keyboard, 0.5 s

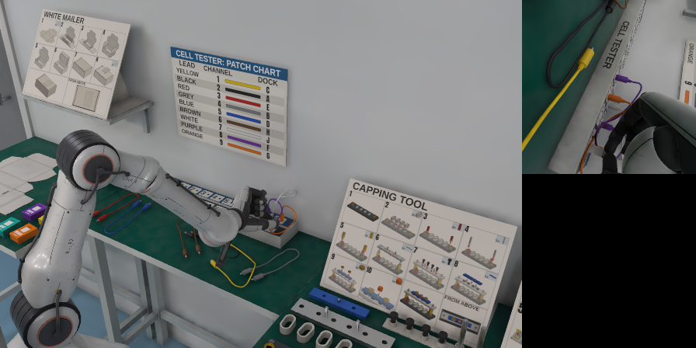R 32 906 1340, 83 39 40, -43 1 90, 0, tips 22 55 155, 26 74 157, 9 62 99, -14 58 88, -30 56 80. Base. Camera 983, 0 49 87, 100 1 0

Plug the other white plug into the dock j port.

> a2 f1 s1 middle 0 0 1
